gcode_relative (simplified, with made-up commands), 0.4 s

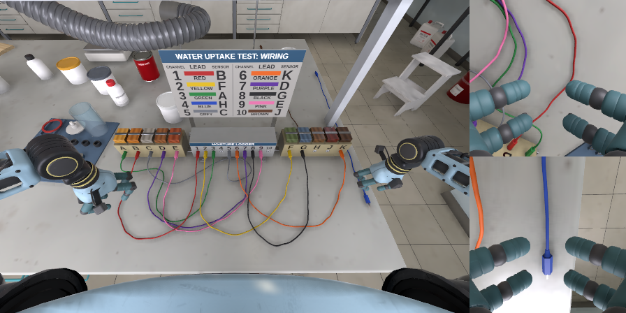R 404 -474 37, 0 0 -100, -1 -100 0, 28, tips 19 -22 109, 19 22 109, -19 23 109, -19 -23 109. L 319 337 131, 0 0 -100, -56 83 0, 28, tips 19 22 109, 19 -22 109, -19 -22 109, -19 22 109. Base. Head 0 56. Camera 123 0 644, 56 0 -83, 0 -100 0

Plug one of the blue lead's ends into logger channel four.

T1 G91 G1 X-0.2 Y1.1 Z-31.0 A-0.2 B0.1 C-0.3 S14.3
T1 M100 (thumb) 0.0 4.0 0.0
T1 M100 (index) 0.0 -3.9 0.0
T1 M100 (middle) 0.0 -4.1 0.0
T1 M100 (ring) 0.0 4.1 0.0
